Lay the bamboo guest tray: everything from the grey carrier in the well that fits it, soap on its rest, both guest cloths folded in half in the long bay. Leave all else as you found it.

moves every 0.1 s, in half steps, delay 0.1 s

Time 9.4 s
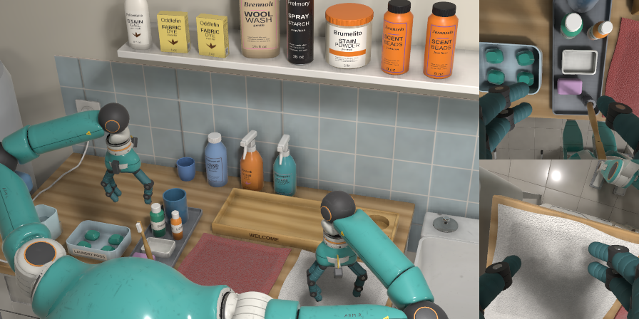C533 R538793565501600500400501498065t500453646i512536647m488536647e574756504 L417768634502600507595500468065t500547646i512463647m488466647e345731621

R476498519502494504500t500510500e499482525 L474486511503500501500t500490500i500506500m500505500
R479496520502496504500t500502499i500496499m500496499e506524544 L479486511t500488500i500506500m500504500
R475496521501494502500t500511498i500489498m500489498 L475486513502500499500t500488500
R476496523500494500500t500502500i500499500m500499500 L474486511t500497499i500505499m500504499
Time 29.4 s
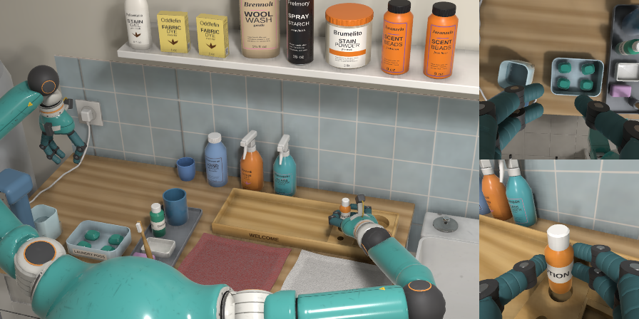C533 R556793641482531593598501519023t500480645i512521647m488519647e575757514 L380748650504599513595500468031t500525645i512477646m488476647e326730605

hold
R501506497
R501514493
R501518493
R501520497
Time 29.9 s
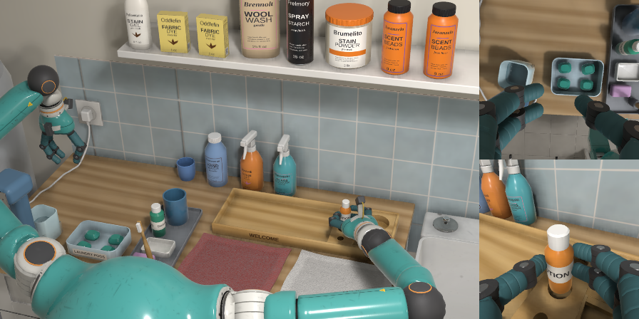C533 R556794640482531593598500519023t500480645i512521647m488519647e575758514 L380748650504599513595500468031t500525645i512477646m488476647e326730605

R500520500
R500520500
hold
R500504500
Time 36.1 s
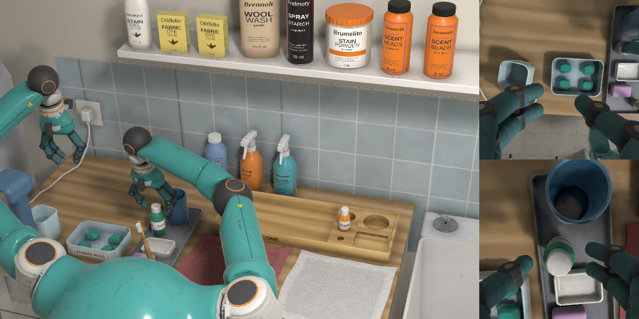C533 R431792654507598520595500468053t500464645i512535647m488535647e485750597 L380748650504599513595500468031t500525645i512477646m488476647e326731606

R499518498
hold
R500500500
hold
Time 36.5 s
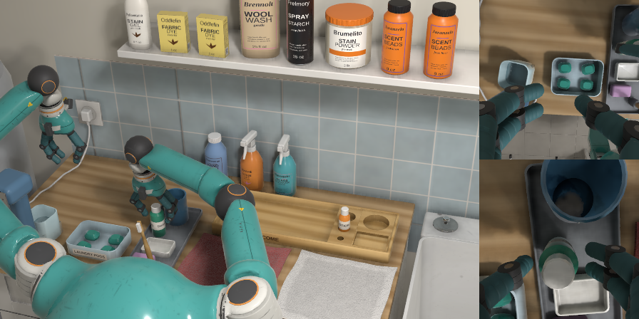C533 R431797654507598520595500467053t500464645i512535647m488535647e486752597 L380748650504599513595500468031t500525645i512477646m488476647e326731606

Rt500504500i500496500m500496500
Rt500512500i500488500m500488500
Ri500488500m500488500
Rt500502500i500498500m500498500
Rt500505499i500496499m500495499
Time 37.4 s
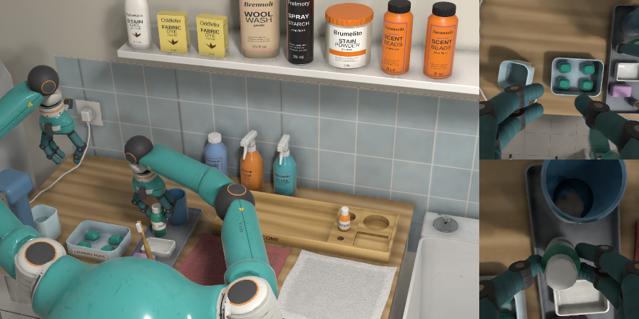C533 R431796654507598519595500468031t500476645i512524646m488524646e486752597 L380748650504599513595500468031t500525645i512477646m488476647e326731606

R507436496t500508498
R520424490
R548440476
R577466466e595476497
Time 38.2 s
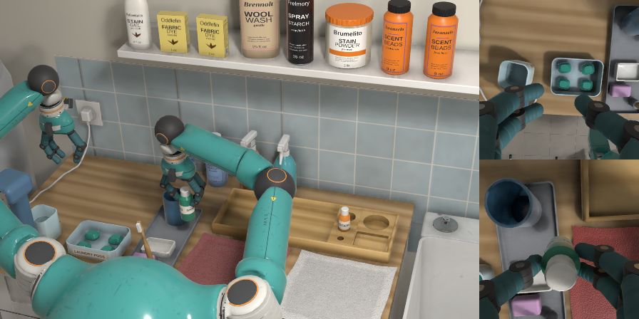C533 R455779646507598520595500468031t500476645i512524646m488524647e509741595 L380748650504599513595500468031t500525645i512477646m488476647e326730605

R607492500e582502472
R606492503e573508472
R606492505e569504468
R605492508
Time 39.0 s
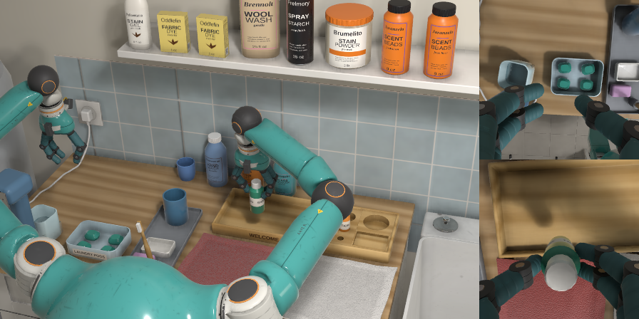C533 R501776648506598519595500468031t500476645i512524646m488524647e540742581 L380748650504599513595500468031t500525645i512477646m488476647e326730605

R606492514
R606492514
R605492513
R603494513
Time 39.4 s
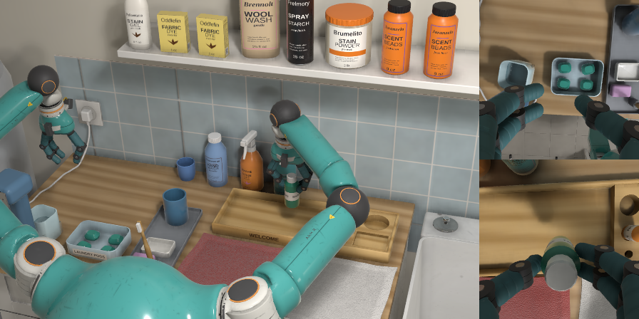C533 R524775651506598519595500468031t500476645i512524646m488524647e547742575 L380748650504599513595500468031t500525645i512477646m488476647e326730605

R603496513
R601502514
R594512513
R584526512
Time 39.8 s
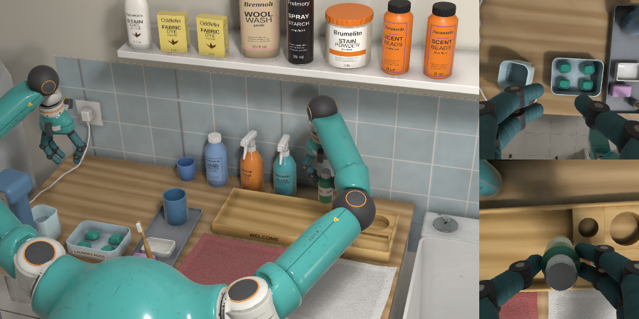C533 R546775654506598519595500468031t500476645i512524646m488524647e550742572 L380748650504599513595500468031t500525645i512477646m488476647e326730605

R566544507
R545558504
R523556502
R507546501
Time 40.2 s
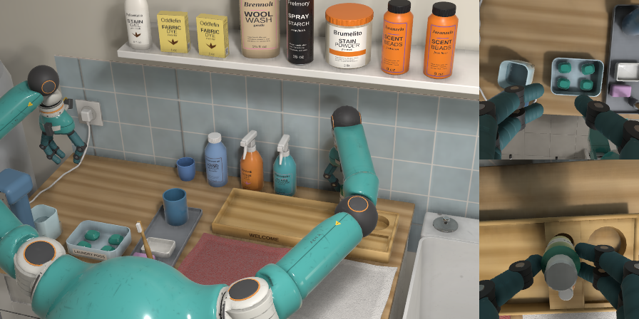C533 R559785655506598519595500468031t500476645i512524646m488524647e551746572 L380748650504599513595500468031t500525645i512477646m488476647e326730605

R500524500
R500508500
hold
hold
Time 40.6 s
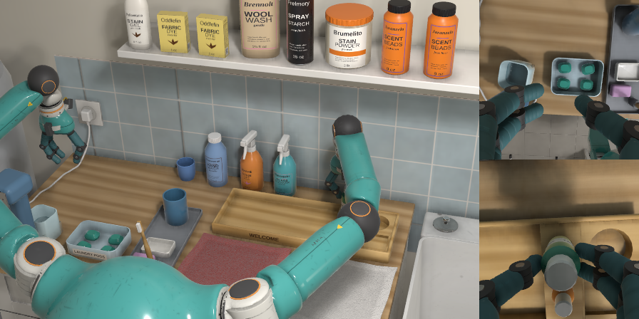C533 R560789655507598520595500468031t500476645i512524646m488524647e553749571 L380748650504599513595500468031t500525645i512477646m488476647e326730605

R499504498
R499512498497500499500
R499518498
R499520498
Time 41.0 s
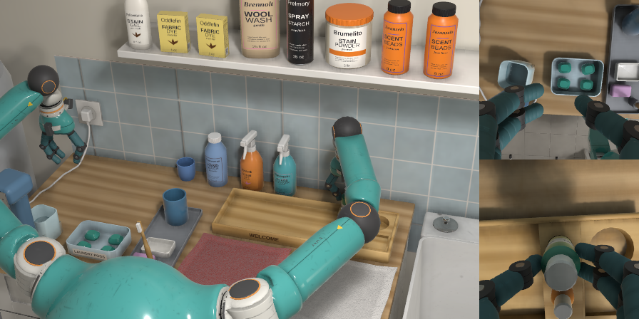C533 R559791655507598519595499468031t500476645i512524646m488524647e553749571 L380748650504599513595500468031t500525645i512477646m488476647e326730605

R500518500
R500516500
R500510500
hold
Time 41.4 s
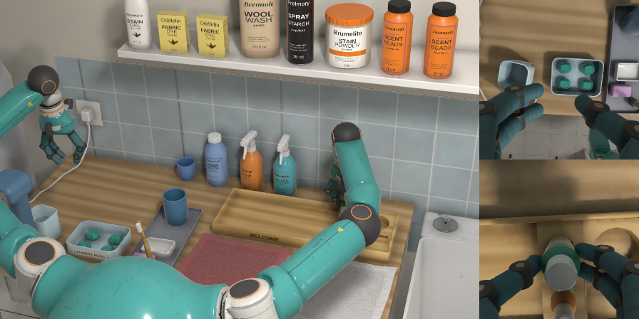C533 R559795655507598519595499468030t500476645i512524646m488524647e553751571 L380748650504599513595500468031t500525645i512477646m488476647e326730605

hold
Rt500506498i500496499m500494498
R500500500t500502500i500498500m500498500
Rt500499500i500501500m500501500
R500496500t500498500i500502500m500502500
R500480500t500497500i500504500m500504500
R498460501t500496500i500504500m500505500
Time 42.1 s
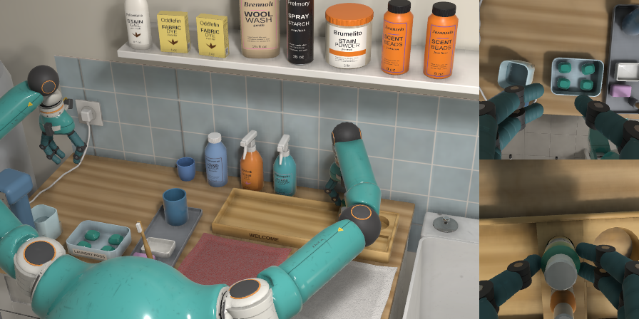C533 R559794655507598518595499467034t500474645i512525646m488525647e553751571 L380748650504599513595500468031t500525645i512477646m488476647e326730605

R487440500498500501500t500489500i500512500m500512500
R471430496t500481500i500519500m500518500
R447436493498500501500t500477500i500523500m500523500
R425450488496500502500
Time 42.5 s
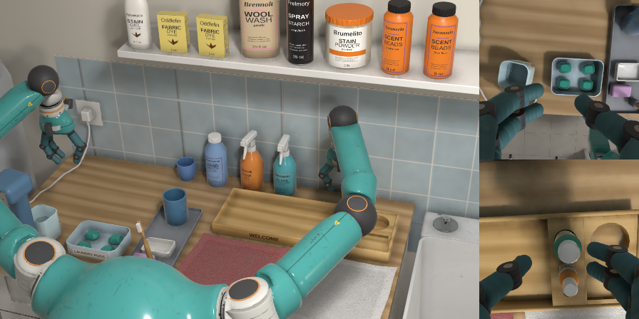C533 R555781654507598518595500467064t500459646i512540647m488540647e551746572 L380748650504599513595500468031t500525645i512477646m488476647e326730605

R409472487496498502500
R402488487496498500500m500503499
R398502484494498501500
R398506484t500499500
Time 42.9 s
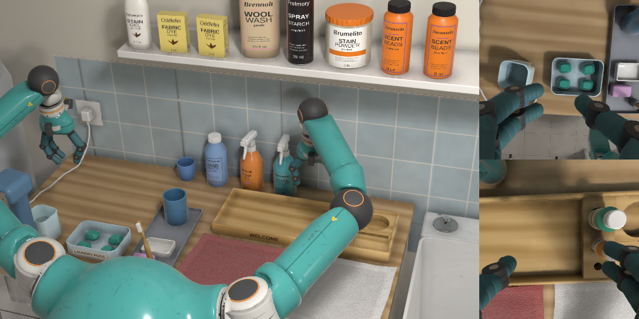C533 R535776651506599515595499468089t500447646i512553647m488553647e549743574 L380748650504599513595500468031t500525645i512477646m488476647e326730605

R396510485495500503500
R396512485495500503500
R396512485495498503500
R398514484
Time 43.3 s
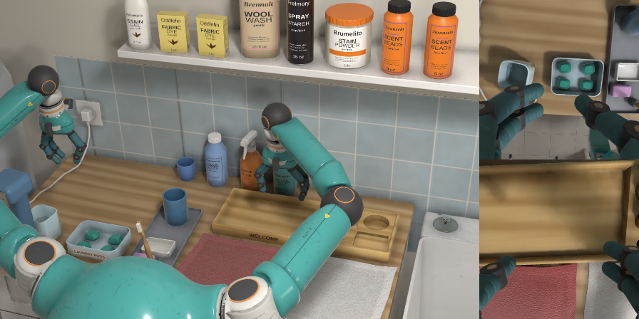C533 R513779648505599511595499469089t500446646i512553647m488553647e544743578 L380748650504599513595500468031t500525645i512477646m488476647e326730605

R398516484497498504500
R398516484495498503500e459486525
R398518484495498503500e454480525
R398518484495498503500
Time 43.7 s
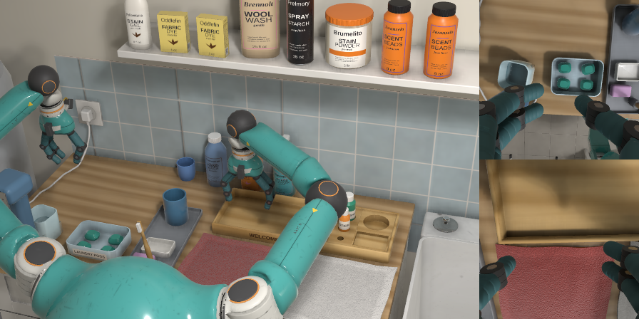C533 R491782645504600508595499470089t500446646i512553647m488553647e537743584 L380748650504599513595500468031t500525645i512477646m488476647e326730605

R398520484
R399522486496500502500
R398524484495500503500
R400526483495498503500
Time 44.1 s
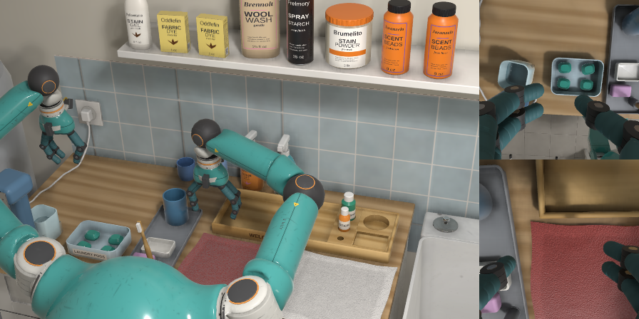C533 R469787641502600505596499471089t500446646i512553647m488553647e525743590 L380748650504599513595500468031t500525645i512477646m488476647e326730605

R401526485496498502500
R401526485496498502500
R403528486496498502500
R412528486496498502500
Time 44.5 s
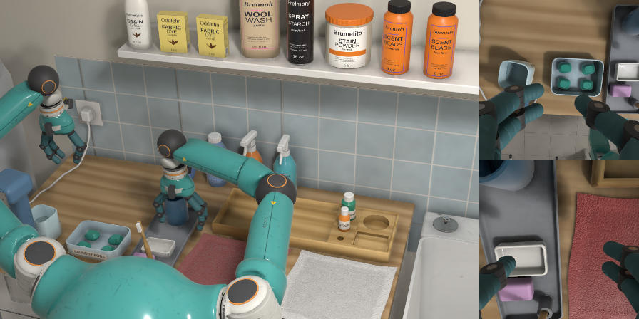C533 R447792638501600502596499472089t500446646i512553647m488553647e510745595 L380748650504599513595500468031t500525645i512477646m488476647e326730605

R432522489
R453514492499500503500
R476506496
hold
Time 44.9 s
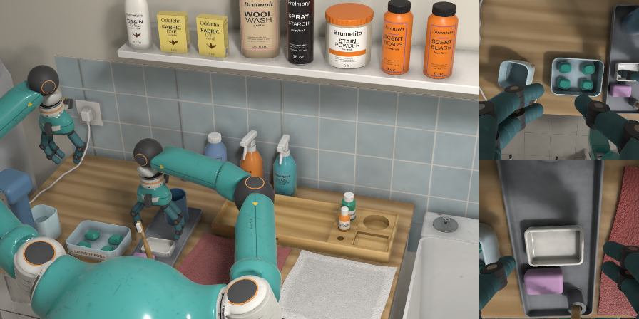C533 R433797636500600500596500473089t500446646i512553647m488553647e497748597 L380748650504599513595500468031t500525645i512477646m488476647e326730605

R500500500
hold
R500502500
R500512500
R499524498
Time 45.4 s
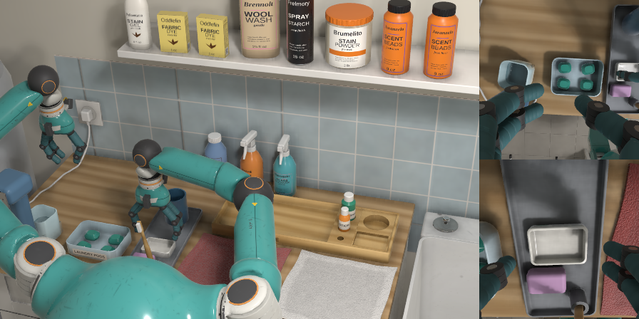C533 R433797636500600500596500473089t500446646i512553647m488553647e497748597 L380748650504599513595500468031t500525645i512477646m488476647e326730605

R501536497
R502542499
R500536500500502500500
R500524500
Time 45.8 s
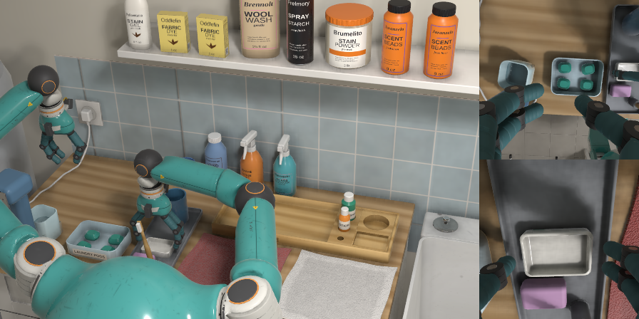C533 R433805635500600500596500473089t500446646i512553647m488553647e497752597 L380748650504599513595500468031t500525645i512477646m488476647e326730605

R500512500
R500504500
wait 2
Rt500505500i500495500m500495500
hold
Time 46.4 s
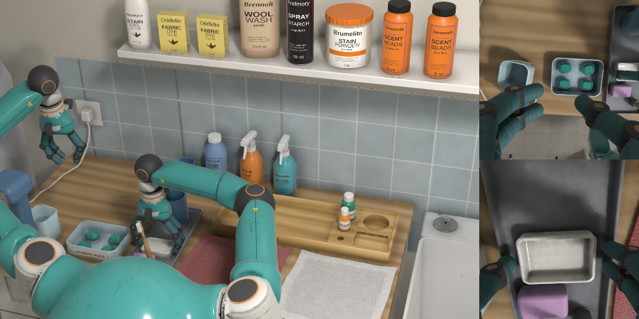C533 R433807635500600500596500472089t500446646i512553647m488553647e498753598 L380748650504599513595500468031t500525645i512477646m488476647e326730605

Ri500495500m500495500
Rt500502500i500495500m500495500
Rt500502500i500496500m500496500
Rt500502500i500497500m500497500
Rt500501500i500499500m500499500
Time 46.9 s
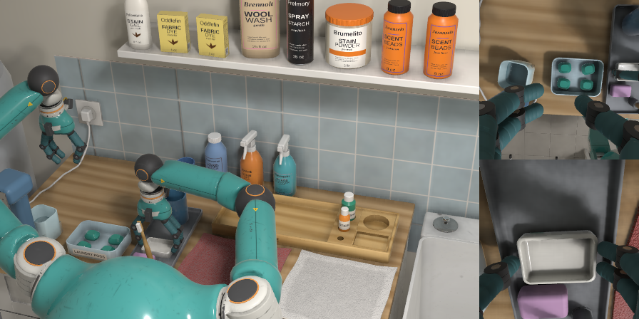C533 R433807635500600500596500472078t500451646i512546646m488546646e498753598 L380748650504599513595500468031t500525645i512477646m488476647e326730605

Rt500504500i500496500m500496500
Rt500508500i500494500m500494500
Rt500508500i500493500m500493500
R500490500t500510500i500491500m500491500
R500472500
R512450501
R532434497
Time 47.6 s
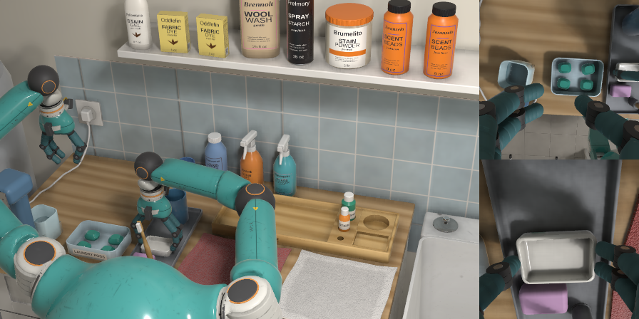C533 R433805635500600500596500472075t500451646i512544647m488544647e498752597 L380748650504599513595500468031t500525645i512477646m488476647e326730605

R557436494
R582452490
R598474487
R606488488
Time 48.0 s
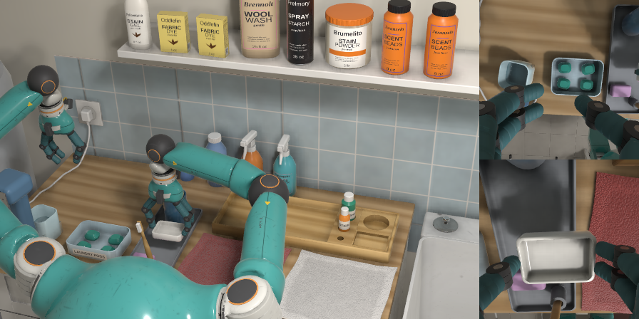C533 R445792634500600501596500472075t500451646i512544647m488544647e508746596 L380748650504599513595500468031t500525645i512477646m488476647e326730605

R607494487497502499500
R607498487
R607500487
R610498488
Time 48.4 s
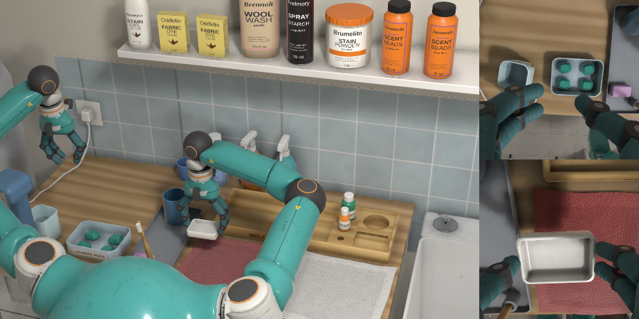C533 R468790631500600500596500471075t500451646i512544647m488544647e528746589 L380748650504599513595500468031t500525645i512477646m488476647e326730605

R610498488500502500500
R607498487
R607498487
R609498486
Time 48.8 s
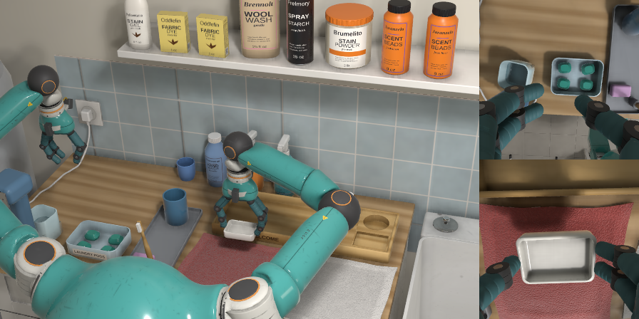C533 R491790628500600500595500470075t500451646i512544647m488544647e545747578 L380748650504599513595500468031t500525645i512477646m488476647e326730605

R609498486
R607498487499502498500
R608498488
R608500488
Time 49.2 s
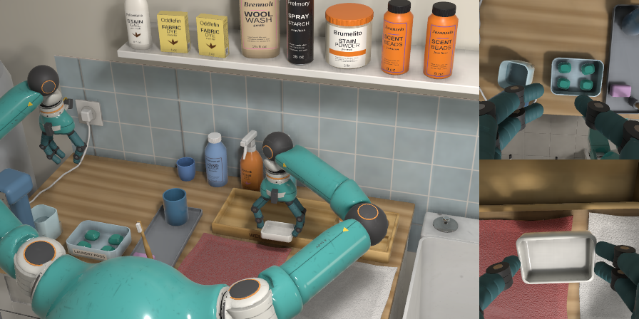C533 R515790625500600500595500470075t500451646i512544647m488544647e557748566 L380748650504599513595500468031t500525645i512477646m488476647e326730605

R609498490e533494445
R609498490500502500500e527492451
R610498492e521496458
R609500495e516496465
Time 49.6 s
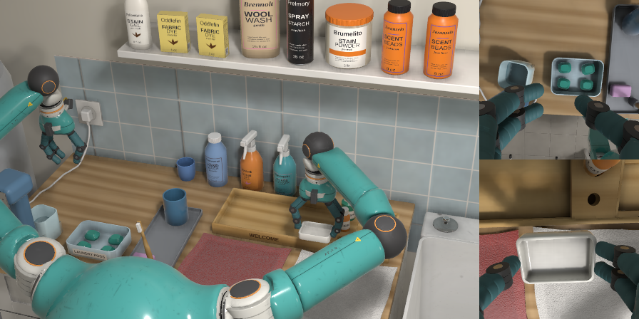C533 R538790622500600500595500469075t500451646i512544647m488544647e564747554 L380748650504599513595500468031t500525645i512477646m488476647e326730605

R609502499
R608500506
R592508519
R564520539501502497500
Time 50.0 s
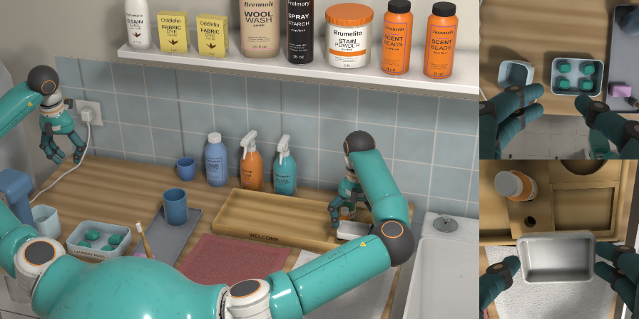C533 R562789622499600500595501469075t500451646i512544647m488544647e567747549 L380748650504599513595500468031t500525645i512477646m488476647e326730605

R535530543
R513540525
R501534506
hold
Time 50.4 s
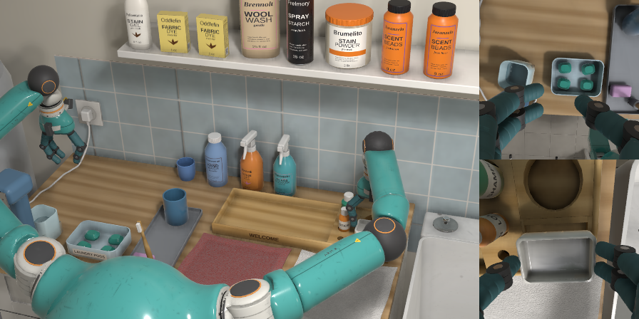C533 R572795629500600500595500468075t500451646i512544647m488544647e564750556 L380748650504599513595500468031t500525645i512477646m488476647e326730605

R500502500
hold
R498500501
hold
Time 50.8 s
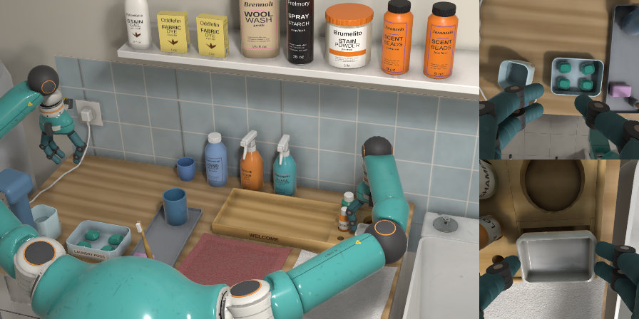C533 R572798629500600500595500468075t500451646i512544647m488544647e564751555 L380748650504599513595500468031t500525645i512477646m488476647e326730605

hold
hold
hold
R498506501
R498514501
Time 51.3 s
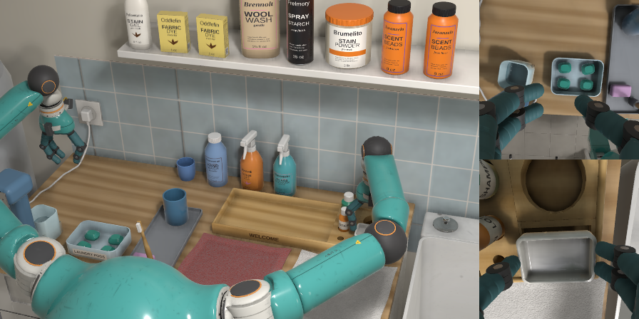C533 R572798629500600500595500468075t500451646i512544647m488544647e564751555 L380748650504599513595500468031t500525645i512477646m488476647e326730605

R500518500
R500516500
R500510500
hold
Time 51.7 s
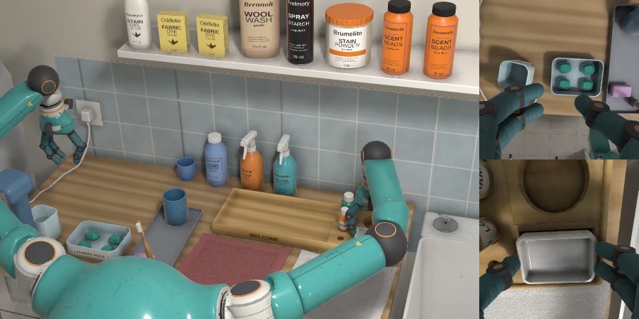C533 R572801629500600500595500468075t500451646i512544647m488544647e564752555 L380748650504599513595500468031t500525645i512477646m488476647e326730605

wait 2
Rt500505500i500496500m500496500
R500498500t500501500i500500501m500500501
R500496500t500498500i500502500m500502500
R500492500t500497500i500503500m500502500
R500478500t500496500i500503500m500503500
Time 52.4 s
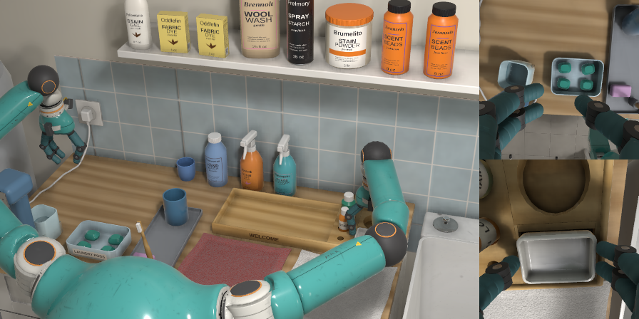C533 R572801629500600500595500468078t500450646i512545647m488545647e564752555 L380748650504599513595500468031t500525645i512477646m488476647e326730605

R496460500t500498500i500505500m500505500
R479440502
R458430501
R431442501
